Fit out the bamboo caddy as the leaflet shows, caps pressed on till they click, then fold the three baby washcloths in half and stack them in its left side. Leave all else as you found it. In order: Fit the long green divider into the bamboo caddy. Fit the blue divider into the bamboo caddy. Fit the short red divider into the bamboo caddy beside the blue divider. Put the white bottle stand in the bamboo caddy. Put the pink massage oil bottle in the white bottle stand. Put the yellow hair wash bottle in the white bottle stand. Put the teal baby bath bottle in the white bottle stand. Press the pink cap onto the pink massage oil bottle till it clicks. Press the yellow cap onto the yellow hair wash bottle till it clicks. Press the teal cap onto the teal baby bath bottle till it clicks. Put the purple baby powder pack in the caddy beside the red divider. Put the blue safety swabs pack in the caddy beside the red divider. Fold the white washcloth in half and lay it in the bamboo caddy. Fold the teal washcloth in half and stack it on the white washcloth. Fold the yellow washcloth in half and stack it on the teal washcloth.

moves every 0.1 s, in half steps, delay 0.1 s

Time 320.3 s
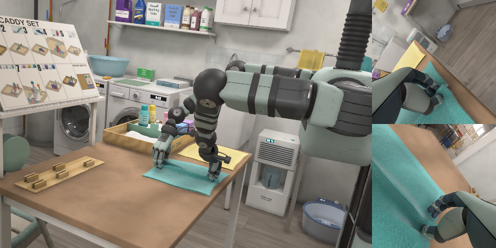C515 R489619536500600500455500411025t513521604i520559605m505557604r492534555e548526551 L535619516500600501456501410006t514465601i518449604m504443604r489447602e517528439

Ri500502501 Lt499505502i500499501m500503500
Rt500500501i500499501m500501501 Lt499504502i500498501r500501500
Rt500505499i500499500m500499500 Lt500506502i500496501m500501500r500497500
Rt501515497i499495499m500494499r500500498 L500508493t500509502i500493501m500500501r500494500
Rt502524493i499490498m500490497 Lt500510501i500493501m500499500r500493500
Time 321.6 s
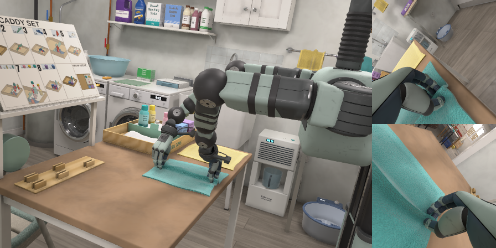C515 R489619535499600500455500410007t514533603i519555605m505551604r492534550e548526551 L535619516500600501456501410007t513466601i517450604m503442605r489447602e517528439

Rt499494502r500500506 Lt503479488i499514494m500510497
Rt500498501i500499500 L500508496t503478487i499516494m501510497r500502500
R505504503t500506498i500496499m500498499r500500502 Lt503480488i499515494r500502500
R505506503t501513495i499492498m499494498r500500498 L501506494t503482491i500514495r500502500
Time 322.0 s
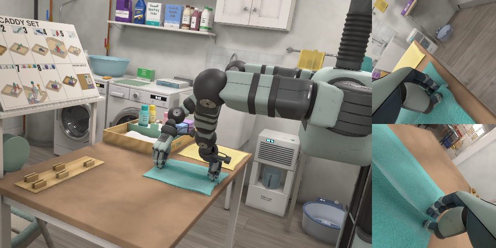C515 R489619535499600500455499410010t513530603i519554605m505551604r492534554e548526551 L535619516500600501455501410002t513462601i517450604m503445604r489448602e517528440

Rt502522490i499487496m499490495 L501506494t503477487i499517493m500510497r500502500
Rt503524487i498484494m499488494r500500498 Lm500511497r500502500
Rt504526485i498483493m499486493r500500498 Lt504476485i500518492
Rt504526484i498482493m499485493r500500498 L501508494t505475485i502519492m500511496r500502500
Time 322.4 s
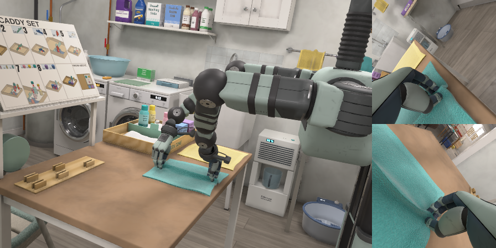C515 R489619535499600500455499410002t513537601i520554605m505549604r492534553e548526551 L535619517500600501456501410002t512462601i515450604m503445604r489450603e517528440

Rr500500498 Lm501511496
Rt504524485i497482493r500500498
Rt504524485i496482493r500500498 Lt504475484i498520491m500512496
Rm503488494r500500498 L502508492r500501499
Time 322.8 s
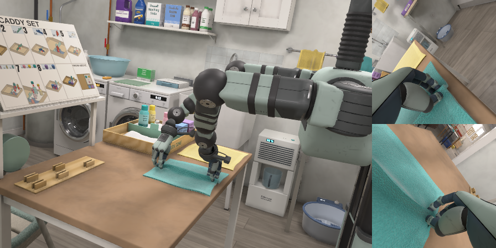C515 R488619535499600500455499411000t514539601i521552605m501545603r492534550e548526551 L535618517500600501456501410001t514462601i519450604m504446605r489452603e517528440

Rt504525484r500501498
Ri496481492m502487493 L500508493t504474484r500501500
Rt501526484m498486492
Ri497480492m498485492r500501499 Lm501512495r500501500
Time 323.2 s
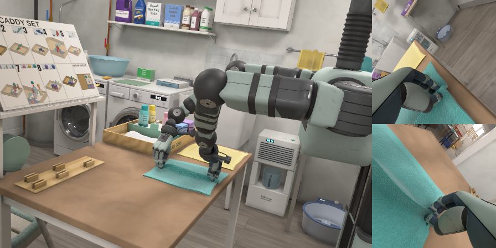C515 R489619535499600500456499410000t517540601i519552605m506546604r492535548e548526551 L535618517500600501455501411001t513462601i517450604m502446605r489453602e517528439

hold
Li500521491
hold
Rt502525483 L500506493
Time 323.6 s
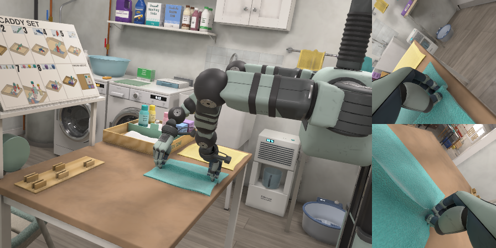C515 R489619535500600500456500410000t516540601i514552605m504545604r492536547e548526551 L535618517500600501455501411001t512462601i516450605m502446605r489453602e517528439

R500502500 L500504493m502513495r500501500
R500496500 L499498495t506473483
R500490500 L499492495
R500484500 L501486494
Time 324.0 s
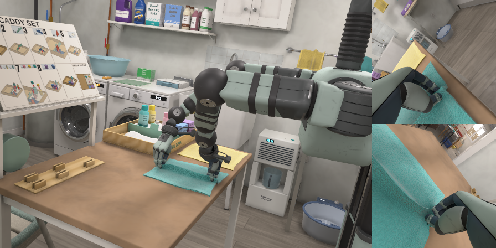C515 R489619535500600500456500410000t516540601i514552605m504545604r492536547e548525551 L535618516500600501456500410001t511462601i515450605m504447605r489454602e517527439

R504480498 L502482497
R505478496 L504480498i502521490r500501500
R504478498 L504478498
R503478499 L501478498
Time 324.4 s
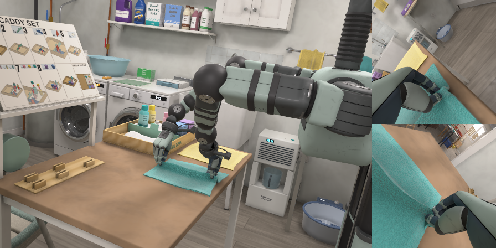C515 R489615536500600500455500410000t516540601i514552605m504545603r492536547e548521551 L535615516500600500456500410000t511462602i515450605m504448605r489454602e517525439

R501478498 L501480498
R502478497 L501480498
R502478497 L501478498
R504476498 L501476498
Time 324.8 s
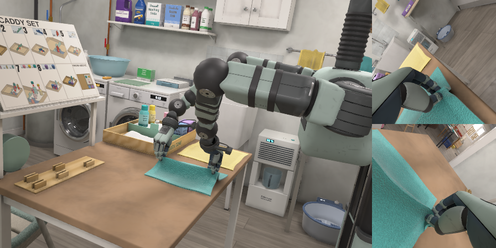C515 R489611536500600500455500411000t516540601i514552605m504545603r492536547e549517551 L535610516500600500456500410000t513462602i517450605m504448605r489454602e517521438

R504470498 L501472498
R502468497 L501468498
R501468498 L501468498
R504470498 L501468498
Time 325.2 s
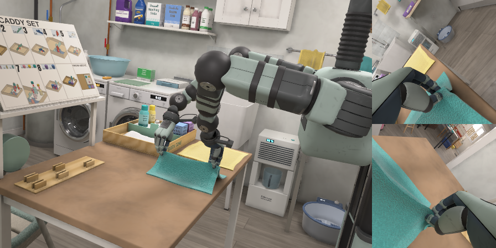C515 R489605536500600500455500411000t516540601i514552605m504545603r492536547e550513550 L535605516500600500455500410000t513462602i517450605m504448605r489454602e517517437

R504468498 L502470497
R502468497 L502470497
R502468497 L501468498e500492493
R503466499 L500468500e500492493
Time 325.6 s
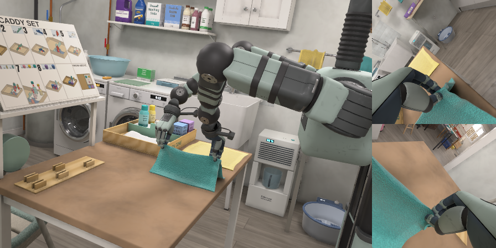C515 R489599536500600500455500410000t516540601i514552605m504544603r492536547e551507550 L535598516500600500455500410000t513462602i517450605m504448605r489455602e518512436

R504468500 L502470501e503488499
R505470503 L505470503e504482500
R505470508 L506470506
R506468510 L506470510
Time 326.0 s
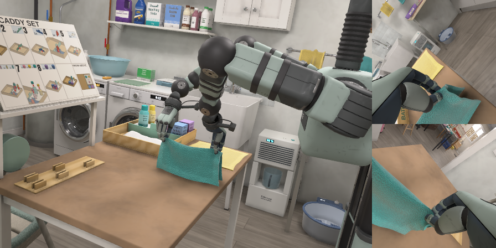C515 R490592536500600500456500410000t516540601i514552605m504544603r492536547e553503550 L535591517500600500455500410000t513462602i517450605m504448605r489455602e518509434

R509470512 L507472516500498500500
R511474516500498500500 L509474519
R512476519 L513476522500498500500
R510476522 L512476523
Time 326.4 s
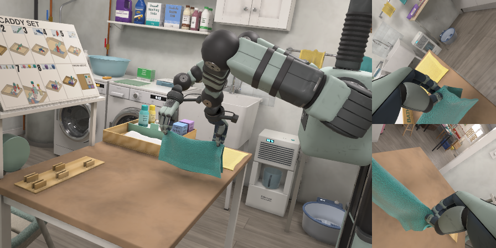C515 R491586539500600500456500410000t516540601i514552605m504544603r492536547e555499552 L536585520500600500456500410000t513462602i517450605m504448605r489455602e520505437

R510478522500498500500 L512478523500498500500
R511476521 L512478523
R511478521 L512478523500498500500
R513478522501498498500 L512478523
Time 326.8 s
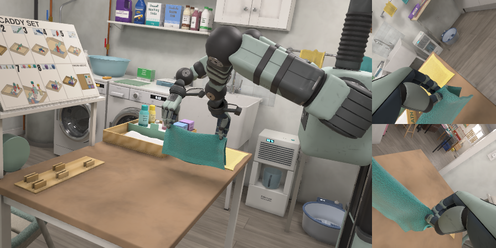C515 R493581545500600500457500410000t516540601i514552605m504544603r492536547e558497555 L539581526500600500457500410000t513462602i517450605m504448605r489455602e522503441

R513478522 L512478523
R511478521 L510478522500498500500
R510480518 L511482521
R510482515 L510484518
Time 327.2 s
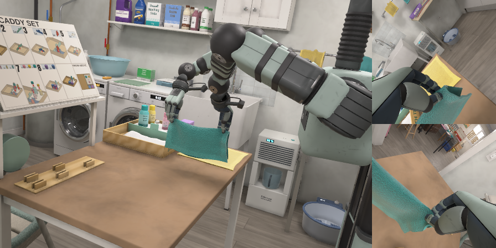C515 R495577550500600500458500409000t516540601i514552605m504544603r492536547e560495557 L541576532500600499458500409000t513462602i517450605m504448605r489455602e525501445

R507486511500498500500 L508486514
R505490508 L505490508
R503494502 L503494502
hold
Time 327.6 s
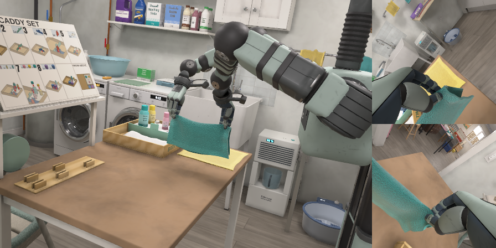C515 R496574553500600500459500409000t516540601i514552605m504544603r492536547e562494559 L542573535500600499459500409000t513462602i517450605m504448605r489455602e527500448

hold
hold
hold
hold
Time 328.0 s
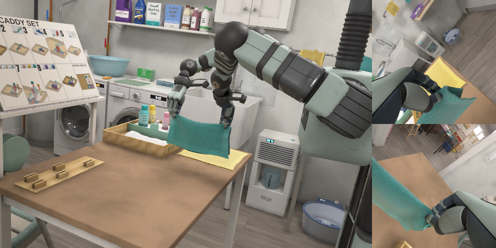C515 R496574553500600500459500409000t516540601i514552605m504544603r492536547e562494559 L542573535500600499459500409000t513462602i517450605m504448605r489455602e527500448

hold
hold
hold
hold
